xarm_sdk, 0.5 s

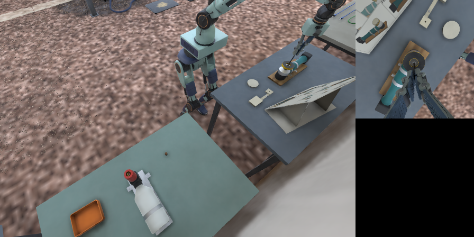R 503 335 1042, -2 0 -100, -68 -74 1, 4. Base. Camera 780 -755 1690, -43 29 -86, 59 81 -2
arm.set_servo_cartesian([502.5, 334.9, 1041.9, 179.4, 0.9, -42.6])
arm.set_gripper_position(24)
base.move(0.0, 0.0, 0.0)

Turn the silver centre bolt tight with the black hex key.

arm.set_servo_cartesian([510.7, 336.7, 1040.7, 179.6, -0.4, -110.9])
arm.set_gripper_position(0)
